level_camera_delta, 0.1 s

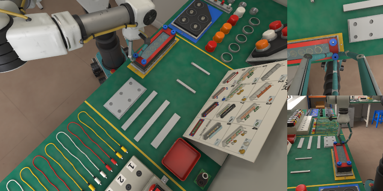R -43 622 444, 0 100 0, -98 0 -20, 20, tips 0 -16 199, 15 8 199, -14 8 199. Base. Camera 1483, -1 93 36, 100 1 0

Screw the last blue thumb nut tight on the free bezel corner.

R500499500500576500485t500506498i491498497m507496498 B500500500
